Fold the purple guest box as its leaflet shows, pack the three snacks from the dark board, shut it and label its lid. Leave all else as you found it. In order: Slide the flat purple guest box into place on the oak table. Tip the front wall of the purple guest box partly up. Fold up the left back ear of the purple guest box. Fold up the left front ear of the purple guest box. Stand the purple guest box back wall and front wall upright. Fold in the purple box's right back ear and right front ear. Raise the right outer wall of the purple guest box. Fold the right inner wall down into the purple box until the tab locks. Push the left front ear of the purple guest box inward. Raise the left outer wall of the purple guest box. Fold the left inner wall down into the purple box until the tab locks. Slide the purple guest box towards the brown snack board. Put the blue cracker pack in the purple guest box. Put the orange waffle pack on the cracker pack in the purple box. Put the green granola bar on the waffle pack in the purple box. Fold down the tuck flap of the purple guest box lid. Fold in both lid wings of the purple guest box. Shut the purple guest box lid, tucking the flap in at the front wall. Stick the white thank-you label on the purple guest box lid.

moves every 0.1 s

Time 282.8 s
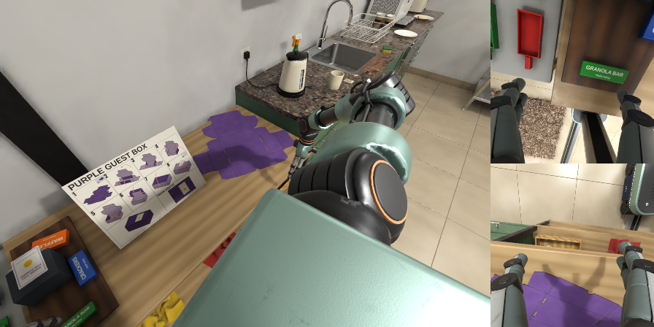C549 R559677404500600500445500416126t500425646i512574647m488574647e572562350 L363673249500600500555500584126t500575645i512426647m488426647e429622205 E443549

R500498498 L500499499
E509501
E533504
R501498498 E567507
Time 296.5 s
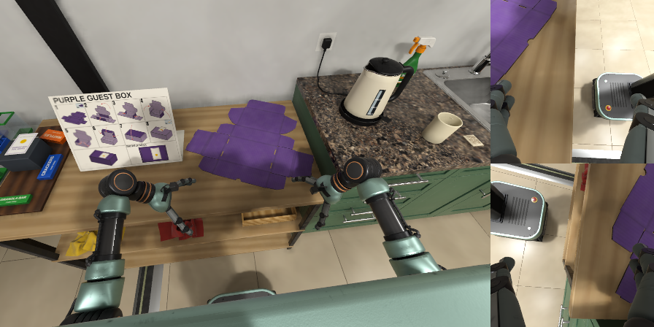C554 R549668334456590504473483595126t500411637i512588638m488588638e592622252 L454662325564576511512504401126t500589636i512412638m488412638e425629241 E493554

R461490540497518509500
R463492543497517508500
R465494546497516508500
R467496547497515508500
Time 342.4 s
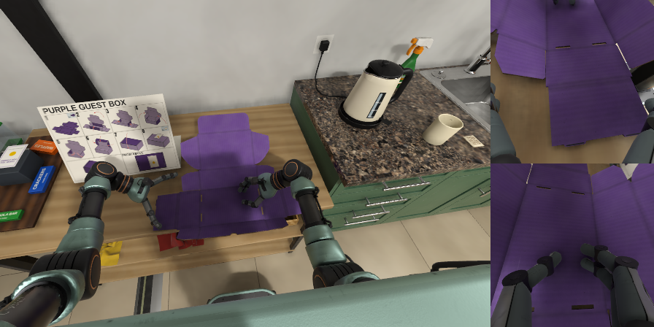C554 R498677343429571503485480597026t500476646i512520647m488520646e550628262 L430679338573568498495503400126t500602626i512398629m488398629e412616267 E493554

Rt500504499 L504504500
hold
Rt500503500
Rt500502500
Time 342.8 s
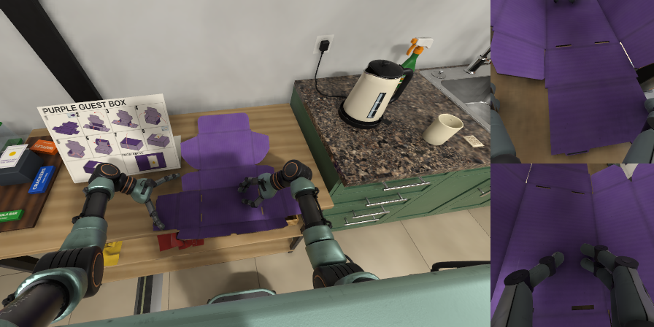C554 R498677343429571504485480597023t500480645i512520647m488520646e550628262 L431680339573568499495503400126t500602626i512398629m488398629e412616267 E493554

hold
hold
L501499498
hold
Rt500500501
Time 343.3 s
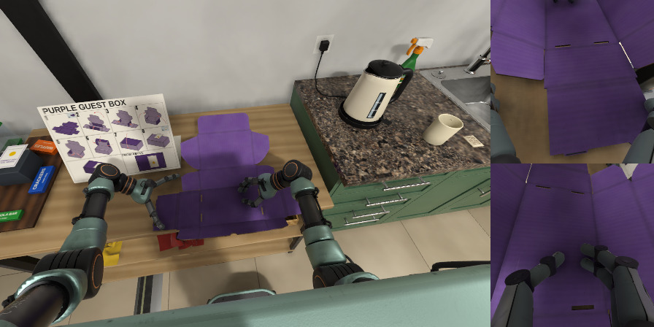C554 R498677343429571504485480597022t500480646i512520647m488520646e550628262 L431680338573568499495503400126t500602626i512398629m488398629e412617267 E493554

Rt500499500
hold
R500505499
R501511499
R501514499 L507499500500500499500
R501514500 L520501503500500496500
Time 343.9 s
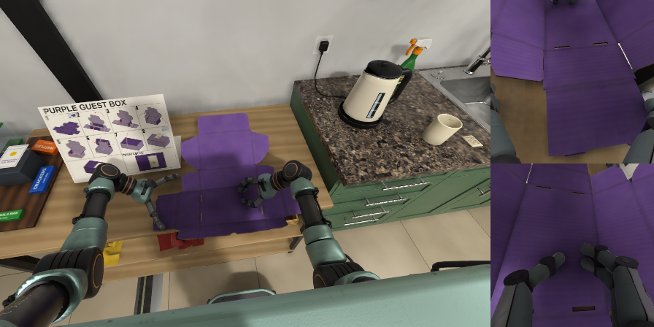C554 R497677344429570504485479597022t500481644i512520647m488520646e550628264 L432679339574568499495504400126t500602626i512398629m488398629e413617268 E493554

Rt500497502 L527503501500500494500
L526502493501500494500
Rt500498501i500498499m500499500 L521500484500497495500i500503502
Rt500502500i500496498m500497499 L521498479497493495500i500506505
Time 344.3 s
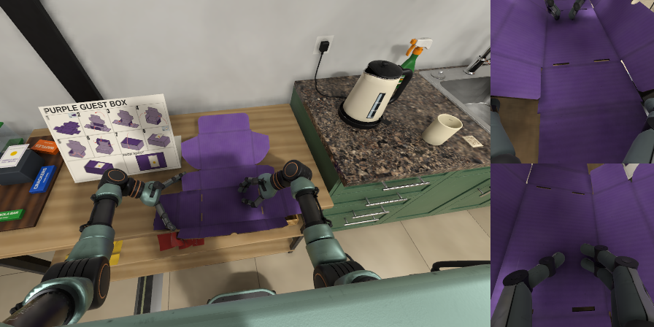C554 R498677344429570503485480597022t500480644i512520647m488520646e551628264 L441678337579561504500506400126t500602626i512392623m488398629e416621262 E493554

Rt500506499i500494498m500495499 L519498480495493496500i500508507
Rt500509498i500493498m500492498 L515502487495498498500i500509507
Rt500508498i500493498m500492499 Li500505503
Rt500503499i500497499m500495500 L504499502
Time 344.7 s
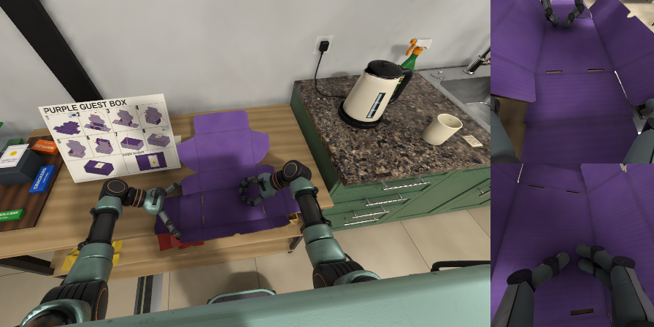C554 R497678345429570505485477596009t500488642i512512644m488515643e550628264 L445678332581558507507502400126t500603625i512401631m488398629e416624254 E493554

Rt500491503i500508502m500505504 Li500499500
Rt500490504i500509503m500508505 Li500497498
Rm500509506 Li500497498
R503512495t500491503m500510506
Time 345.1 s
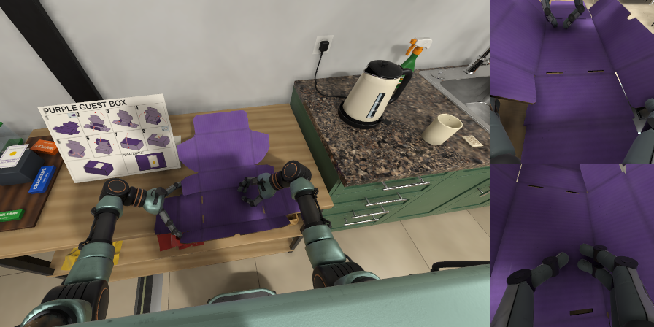C554 R497678345429570506485477596014t500486643i512519646m488515643e550628264 L445678332581558507507502400126t500602625i512400630m488398629e417624254 E493554

Rt500490504m500511506 Li500499499
Rt500489504m500511506 L501497501500499500500t500492507i500509505m500509505
Rt500488504m500512506 L501489501499497499500t500488510i500513508m500513508
Rt500487504m500514506 L502483501499496499500t500488510i500513508m500513508
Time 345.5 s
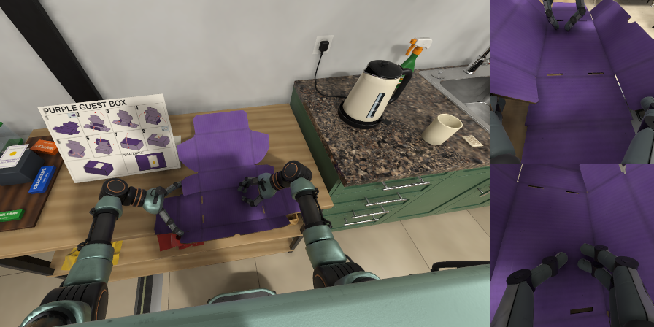C554 R497677345429570506485477596016t500484644i512520647m488515645e550628263 L445676332581558508509501400126t500596631i512406634m488405633e416624252 E493554

Rt500486504m500515506 L505483502499497499500t500488509i500512508m500512508
Rt500485504m500516506 L510484503t500489508i500507505m500511508
Rt500484504m500517506 L516487503t500496503i500498499m500504503
Rt500483504m500518506 L521489504t500496503m500505503
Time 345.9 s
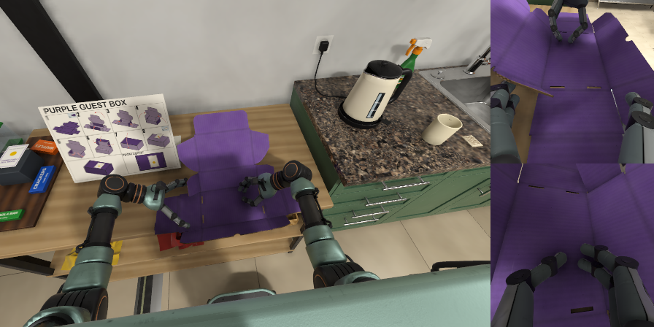C554 R498677345429570506485477596017t500483644i512520647m488515645e550628264 L448669333581557510512500401126t500584640i512416641m488417641e417625250 E493554

Rt500483504m500519506 L524494504t500498501i500503502m500502501
Rt500482504m500519505 L526498504t500493503i500509505m500506503
Rm500519505 L527502504t500489505i500514507m500509504
Rt500482504m500519504 L527506504t500489505i500513506m500510504
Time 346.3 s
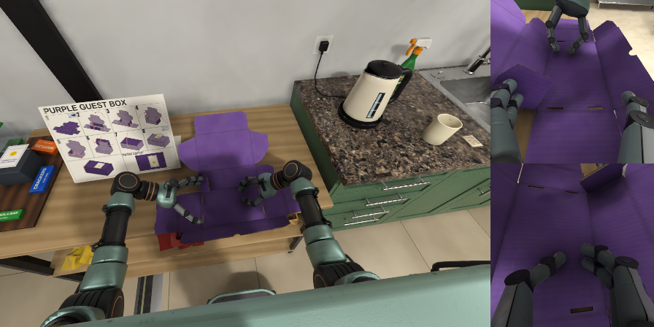C554 R497677345429570506485477596023t500482644i512520647m488525649e550628264 L460668334581557510512500401126t500578643i512419642m488423644e425627251 E493554

Rt500481505m500511502 L526510504t500491503i500510504m500508503
Rm500500499 L520509503t500506498i500497500m500496499
Rt500480505m500488497 L510505502t500510496i500493498m500491497
Rt500480505m500486496 Lm500490496
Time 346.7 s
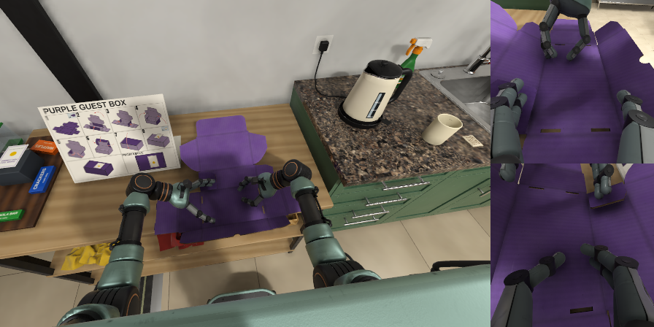C554 R497677345428570504485479597027t500481644i512520647m488531650e550628264 L468671335581557510512500401126t500577644i512422645m488424645e431628251 E493554

Rt500480505m500489497 Lm500492496
Rt500480505m500493498 Li500499499
Rm500495498
hold
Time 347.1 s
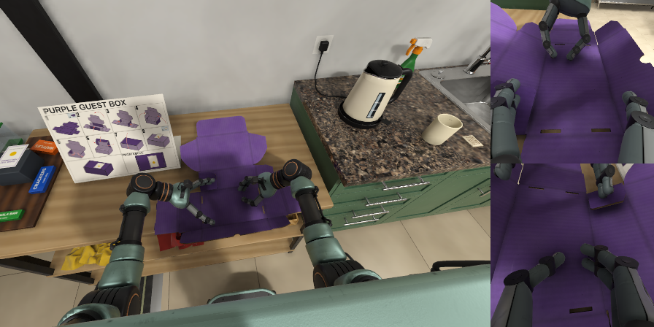C554 R497677345428570504485479597022t500481644i512520647m488520647e550628264 L468671335581557510512500401126t500581642i512420643m488417642e431628251 E493554

L499500501m500500499
Rm500501500 L499501502
Rm500501501 Lm500501500
Lm500501501
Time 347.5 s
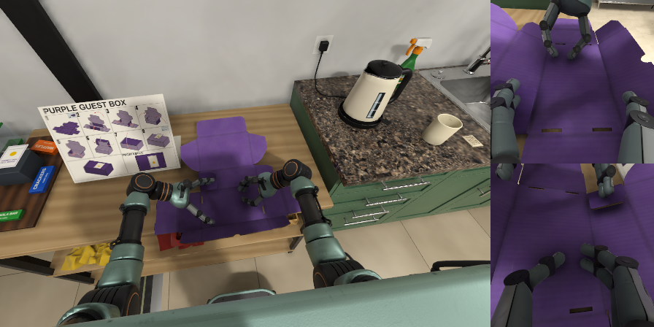C554 R497677345428570504485479597022t500481644i512520647m488519646e550628264 L468671335581557510512500401126t500581642i512420643m488418641e431628252 E493554

hold
L498499499m500502501
L485493495500497500500m500502501
Rm500501500 L470487489500495500500m500502501
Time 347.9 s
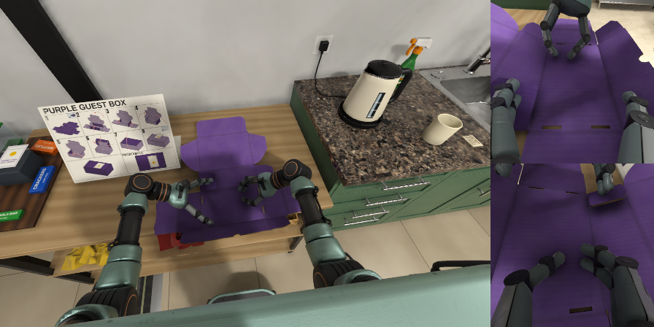C554 R497677345428570504485479597022t500481644i512520647m488519647e550628264 L465670334581557511514500401126t500581642i512420643m488419642e429628250 E493554

L461489487
L458495488500499500500
L459500486502500500500
L460502481504500500500
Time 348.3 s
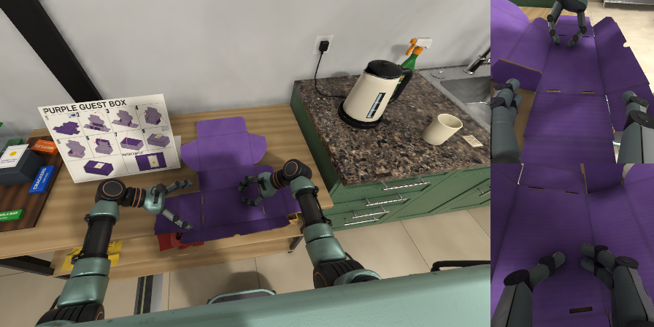C554 R497677345429570504485479597022t500481644i512520647m488520647e550628264 L450667330581558514517501401126t500581642i512420643m488420643e414626242 E493554

L467509477505500501500
L476517475505500501500
L493521483
L510519495501500500500
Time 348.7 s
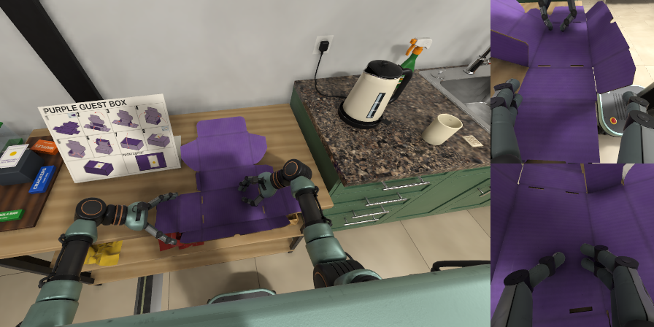C554 R498677345429570504485479597022t500481644i512520647m488520647e551628265 L438673320580557518517508402126t500581642i512420643m488420643e407624233 E493554

L520510504
L523501508
L518491514498500500500
L511484519495500499500
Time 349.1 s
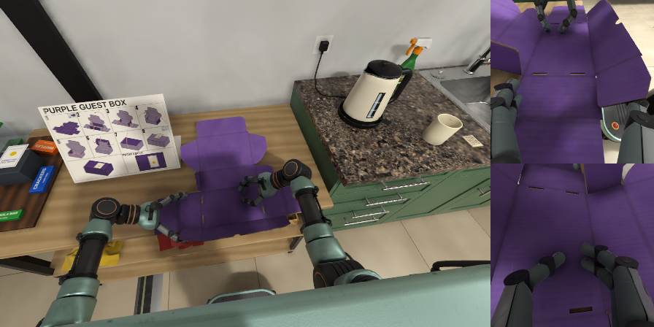C554 R497677345429570504485479597022t500481644i512520647m488520647e550628265 L446674322580557518517507402126t500582642i512420643m488420643e413626236 E493554

L511483521494500499500
L516485519495500500500
L521488515497500500500
L525492511
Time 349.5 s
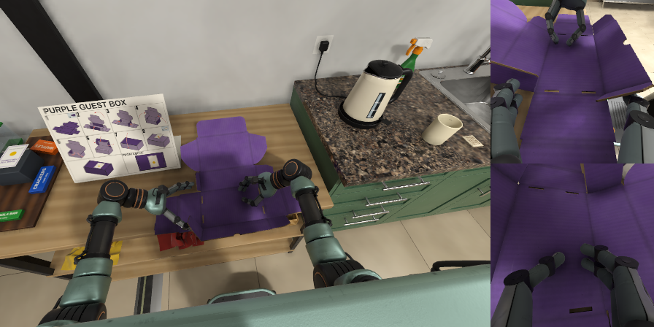C554 R497677345429570504485479597022t500481644i512520647m488520647e550628264 L452668330581558514516501401126t500582642i512420643m488420643e418627244 E493554

Rt500481505 L528497508
L529502506
L529507504t500498501
L525509502
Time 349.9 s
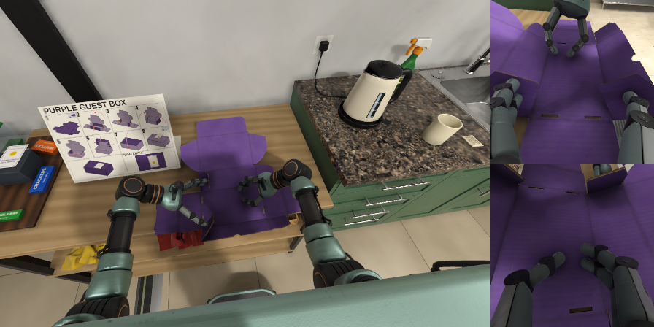C554 R497677345429570504485479597022t500481644i512520647m488520647e550628264 L463668332581557513516500401126t500582642i512420643m488420643e428628247 E493554

L505502500
L481494499
L463493497499500501500
L459499496499501502500
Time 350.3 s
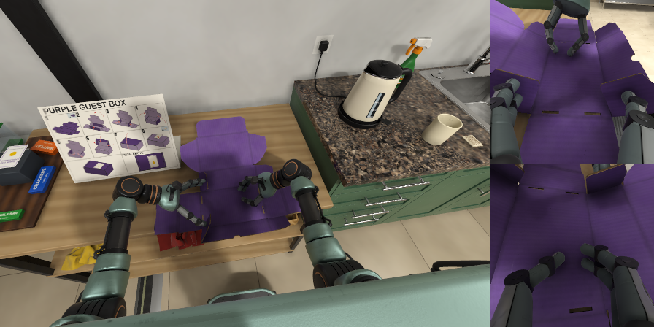C554 R497677345428570504485479597022t500481644i512520647m488520647e550628264 L458667332580558513516500401126t500580643i512420643m488420643e424628246 E493554

L465509500500506503500t500501499
L474517505500511503500
L485514505500509503500
hold
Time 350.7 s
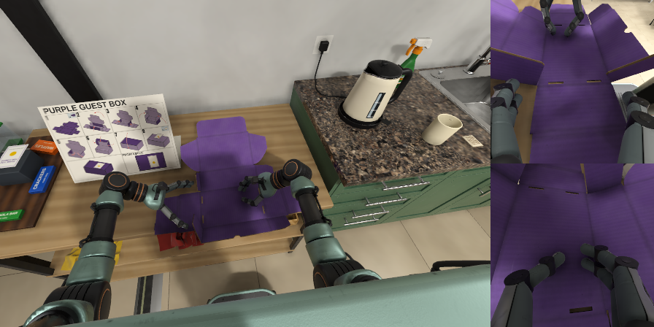C554 R497677345429570504485479597022t500481645i512520647m488520647e550628264 L447672332579561504505500400126t500581642i512420643m488420643e417624253 E493554

L500501500
hold
L500501501t500504498i500496498m500496498
L496506507499503500500t500512491i500488491m500488491
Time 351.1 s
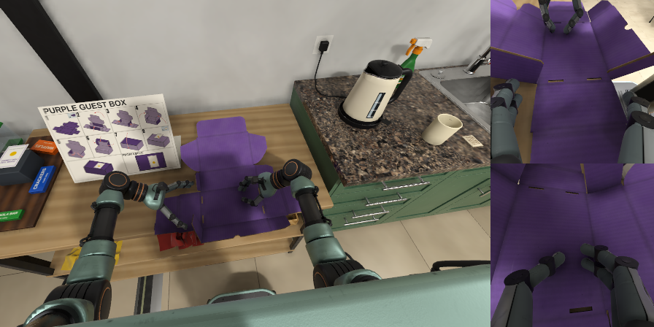C554 R497677345429570504485479597022t500481645i512520647m488520647e550628264 L447673333579562504505500400126t500581642i512420643m488420643e417624254 E493554

L491513513499505500500t500520484i500479486m500478486
Rt500481505 L494515517500505499500i500482488
L501514518500503498500
L509508519500502498500
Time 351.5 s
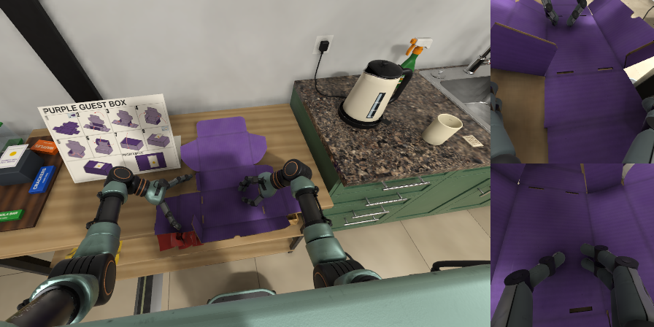C554 R497677345429570504485479597022t500481645i512520647m488520647e550628264 L444678338580560499499500400126t500600627i512400630m488399630e418619267 E493554

L515503518500501498500
L520500513
Rt500482504 L522500506500501499500
L518499496501501498500
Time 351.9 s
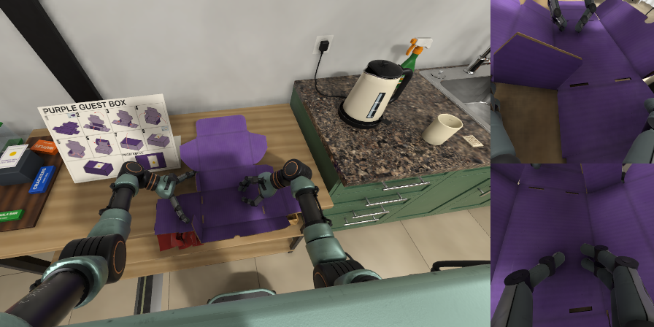C554 R497677345429570504485479597022t500481645i512520647m488520647e550628264 L451679344581558497497500400126t500601626i512398629m488398629e422616274 E493554

L511497487503501498500i500499499
L507497480506500498500
L505498478508500498500
L505501477513500497500
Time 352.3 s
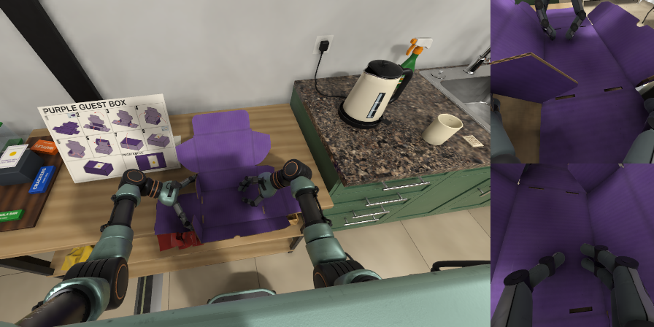C554 R497677345429570504485479597022t500481644i512520647m488520647e550628264 L456678338583556501497506400126t500601626i512397628m488398629e424623262 E493554

L507503481516499496500
Rm500499500 L513503487513491496500
L518501494507483496500
L515499497503486497500
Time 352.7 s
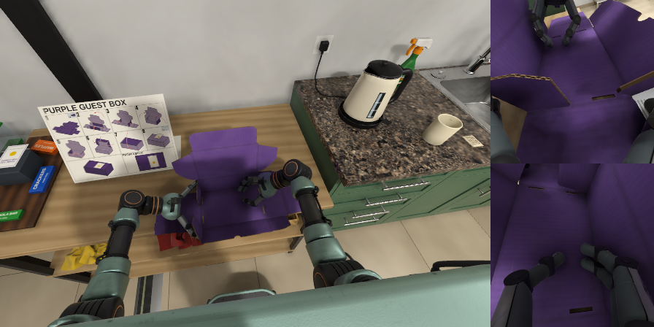C554 R498677345429570504485479597022t500481644i512520647m488520647e551628264 L461679332584550522511525404126t500601626i512397628m488398629e426628244 E493554

Li500501501
Rt500482505
Li500502502
Lt500497503i500502502m500504502
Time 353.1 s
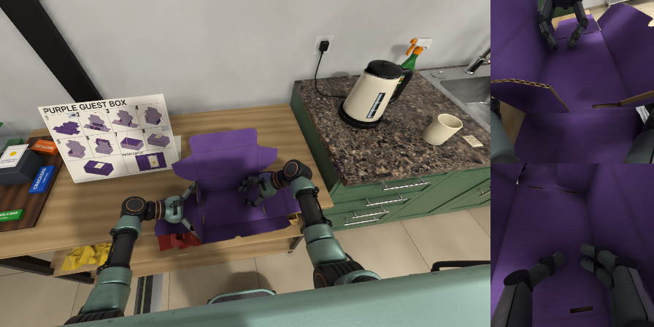C554 R498677344429570504485479597022t500481644i512520647m488520647e550628264 L462679332584548527517525405126t500601626i512396627m488398629e426629241 E493554

L504497501499501499500t500489510i500502502m500513508
L506494502496501497500t500488510
Rm500500499 L505492502495501496500t500492507m500511507
L505491503495501496500t500502498m500509506
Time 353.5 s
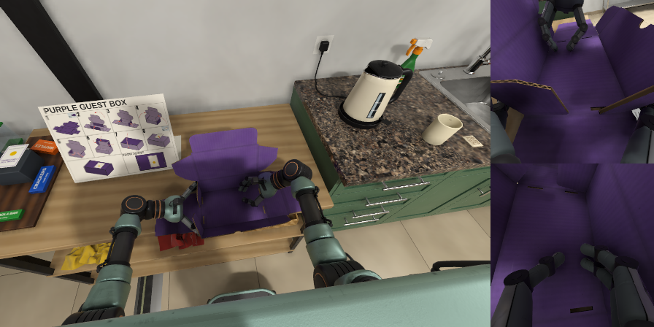C554 R498677345429570504485479597022t500481644i512520647m488520647e551628264 L463677331586546524517519403126t500594633i512395626m488410637e426629243 E493554

L504490504494500496500t500499501m500502501
Rm500501500 L502489503493500495500t500492505i500507505m500505502
L501489503494500495500t500482511i500510508m500510505
L499490503494500496500t500478512i500511508m500515507
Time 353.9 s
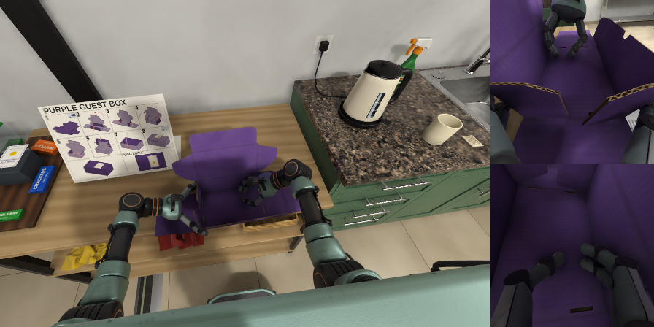C554 R498677344429570504485479597022t500481644i512520647m488519646e550628264 L462674331589541520518509402126t500592634i512400630m488412638e425628245 E493554

Rm500502501 L500490503493500496500t500482509i500507506m500515507
L501490503494500496500t500486506i500507504m500517507
L501493503496500497500t500490505i500506504m500518508
L501497503i500505503m500519508
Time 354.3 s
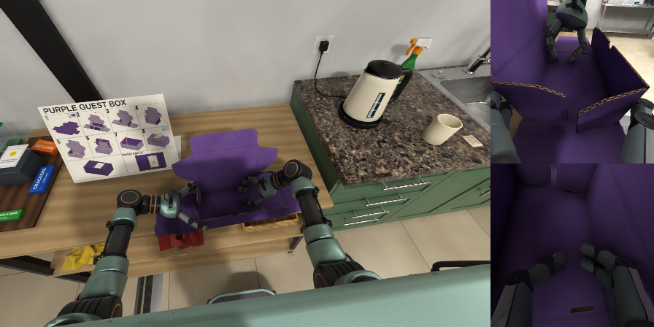C554 R498677344429570505485479597021t500481644i512520647m488519646e550628264 L462672331591538517518500402126t500582640i512407635m488416640e424628247 E493554

Rt500482505 Lt500490505i500502501m500519508
Rm500503500 Lt500488505m500520508
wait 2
L502498502m500521508
hold
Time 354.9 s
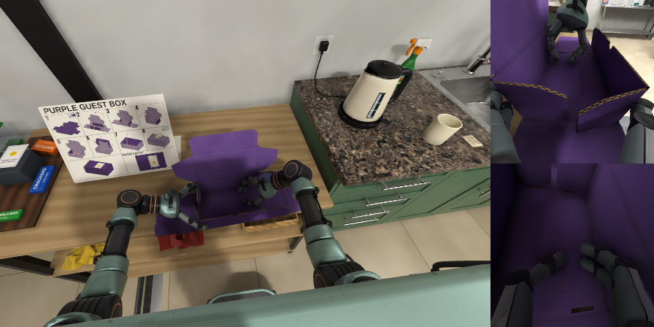C554 R498677344429570505485478597021t500482644i512520647m488519646e550628264 L462672332591538517518500402126t500582640i512408635m488416640e424627247 E493554

Rt500481505 L502499502i500500499m500522509
hold
Rm500503501 Li500499499m500523509
Lt500490505i500509506m500522509
hold
Rt500480505m500504500 Lm500523509
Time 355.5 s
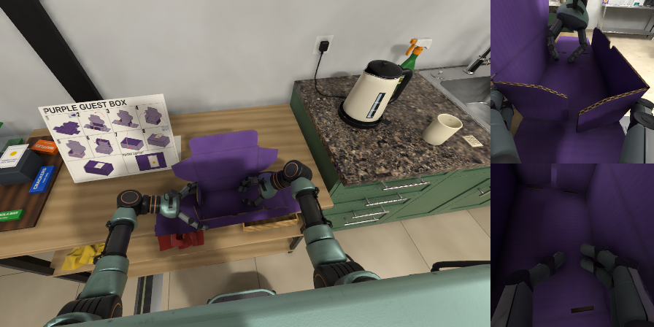C554 R498677344429570505486478597021t500482644i512520647m488519647e550628264 L462672332591538517518501402126t500583640i512411637m488417641e424628247 E493554

Li500505503
R500513497
R500508496
R501501494
R501488491
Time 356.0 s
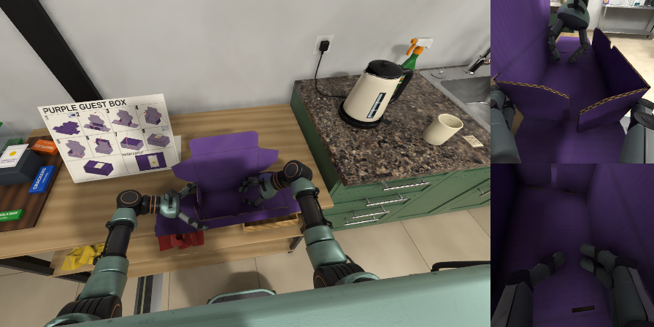C554 R498677343429570505486479597023t500479646i512520647m488519646e551629262 L462672331591537517519501402126t500584639i512413638m488419642e424628246 E493554

R501473489m500505501 Lt500489505i500504502m500520507
R499458490500499503500t500501500m500501500 Lt500486507i500508503m500521508
R496450489498498506500t500512497m500498500
R491450491497496510500t500514497m500497500
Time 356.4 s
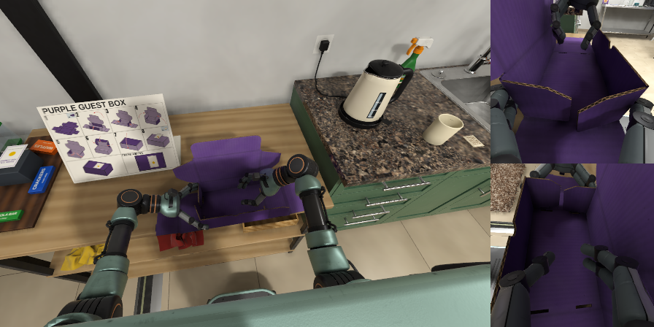C554 R498664339428569504485479597038t500466649i512520647m488523647e550629258 L462672331591538517518500402126t500583640i512417640m488420643e424627246 E493554

R487450493496495514500t500510497
R486453494495495516500
R486454496496495516500
R489464506497496511500 Lt500486505i500505502m500521507
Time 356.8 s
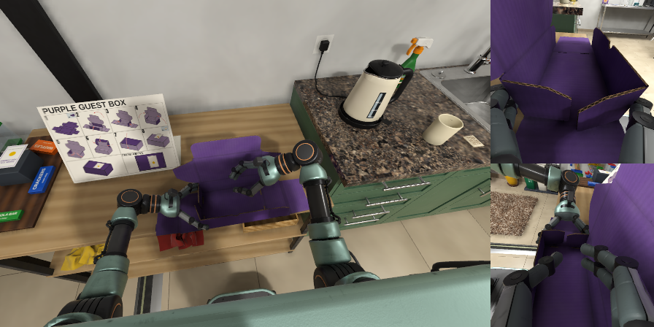C554 R491640336414551494482482597025t500478645i512520647m488520647e550628263 L462672331591538517518500402126t500584640i512418640m488420643e424627246 E493554

R492476518498498505500t500501500
R494485526 Lt500487505i500506503m500520507
R494490529500500501500
R494495529 L500500499
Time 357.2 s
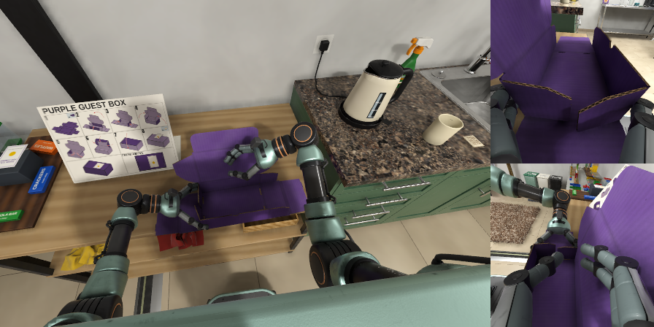C554 R488632345412547491481483597024t500479645i512520647m488520647e549624275 L462672331591538517518500402126t500583640i512419641m488420643e424627246 E493554

R497500524m500501500 Lt500488506i500507504m500519507
R509503500
R522505476 Li500508504
R532510468499500498500 Lm500517506
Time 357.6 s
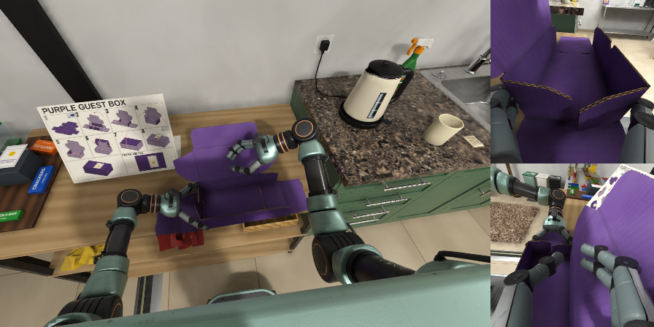C554 R491633347412546491482483597024t500479645i512520647m488519647e553624275 L463672331591538517519500402126t500584639i512419641m488420643e424627246 E493554

R538513474498500496500
R542517484496501494500 Lt500488505i500509503
R545521491495501492500
R546521495495500491500
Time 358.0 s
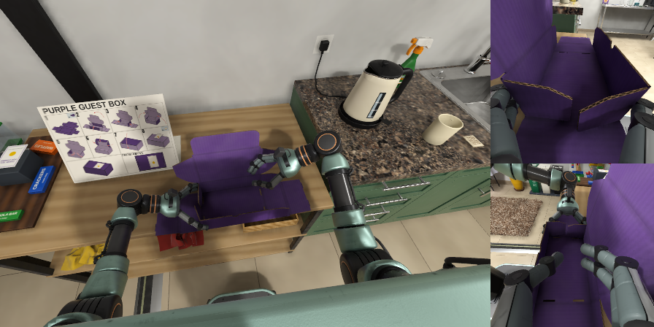C554 R509641340416554490482489598024t500479645i512520647m488520647e568626269 L462672331591538517518500402126t500585639i512421641m488421643e424627246 E493554

R546521495495500491500
R546522494495500491500 Lt500489505i500505503m500513505
R542520494495500492500 Lt500491505i500500501m500510504
R526512496497501495500 Lt500493504i500499500m500508504
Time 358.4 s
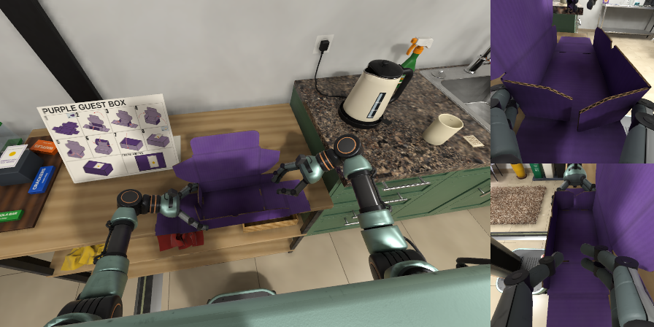C554 R526649338423562486481498598024t500479645i512520647m488520647e582623268 L462672331591538517518500402126t500585639i512420641m488421643e424627246 E493554

R508504498 Lt500488506i500505502m500513505
R501500499 Lt500487506i500509503m500515505
Lt500485506i500511504m500517506
R500499499t500496500i500504500m500504500 L500499498t500486507
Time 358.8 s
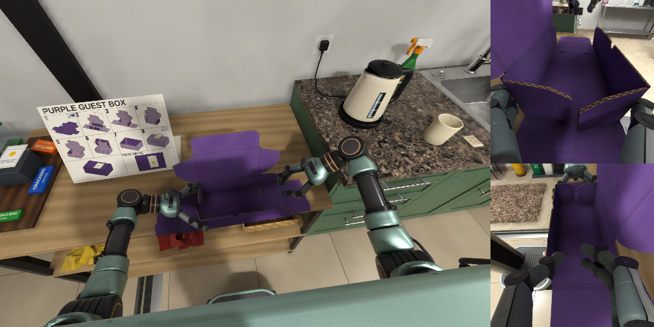C554 R531652338424564486482500598024t500479645i512520647m488520647e584623267 L462672331591538517518500402126t500584639i512421641m488421643e424627246 E493554

R505500495t500487500i500513500m500512500 L501499493i500508504
R511500490t500480500i500520500m500520500 L502500487m500515506
R515501488t500475500i500525500m500525500 L503500483500501500500t500490505i500503502m500510505
R516502488501500501500t500473500i500527500m500527500 L503499484t500487506i500508504m500515506
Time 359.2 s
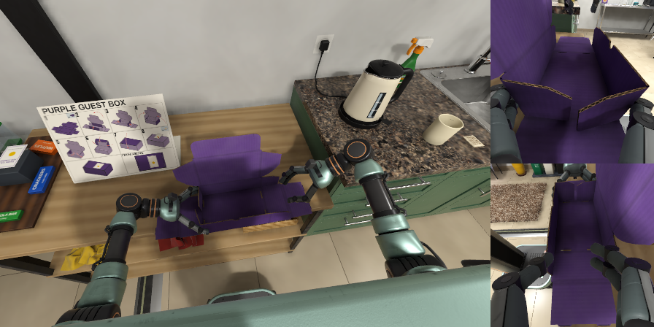C554 R535652334425564486482500598061t500460646i512538647m488538647e588622264 L463672327591538516518501402126t500584640i512419641m488419643e424628241 E493554

R517505493501501501500t500473500i500528500m500527500 L501499491t500487506i500510504
R518508497500501501500t500473499i500524500m500524500 Lt500486506i500513505m500518506
R514511501499501501500t500476496i500525495m500526495 L499500499m500517506
R507513503500501501500t500475489i500528488m500528488
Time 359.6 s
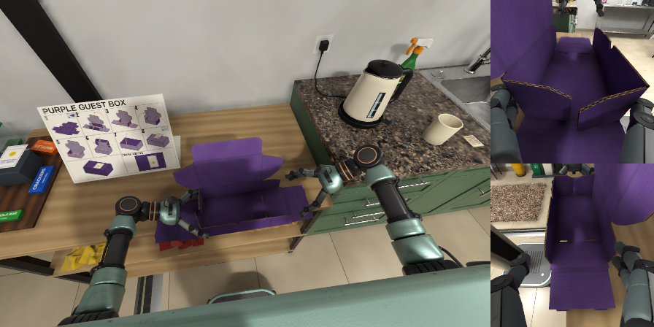C554 R542656333423563487483500599126t500426645i512570647m488570647e594620262 L463672325591538516517501402126t500584639i512421642m488421643e423629240 E493554

R498515505500501501500t500477485i500526485m500526485
R493516506t500483488i500518489
R491516506 L500500499
R491514503500500500500
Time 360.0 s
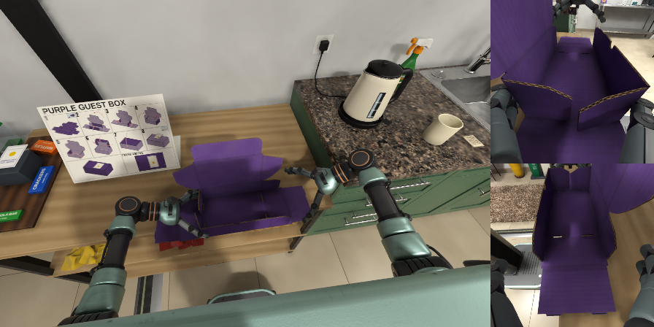C554 R540663336422562487484500599126t500404631i512595633m488595633e589621264 L463672325591538516517501402126t500585639i512421642m488421643e424629240 E493554

R491513500
R490513499 Lt500487506i500508504m500512505
R481515497 Lt500491505i500502501m500508503
R475517496 Lt500490505m500510504
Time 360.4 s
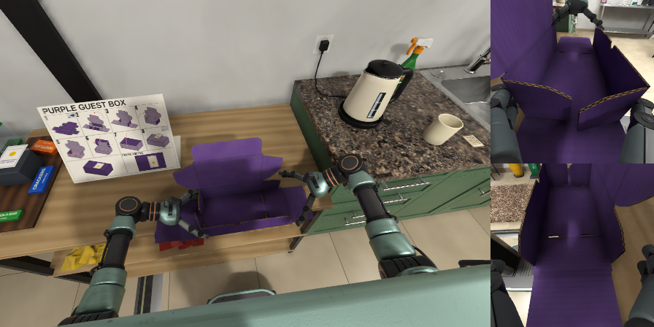C554 R536668336422562487484500599126t500403630i512596633m488595633e583624264 L463672325591538516517501402126t500585639i512420642m488420643e424629240 E493554

R482511496 Lt500483507i500508503m500514505
R493503498 Li500511505m500515506
hold
Lt500484507i500511505
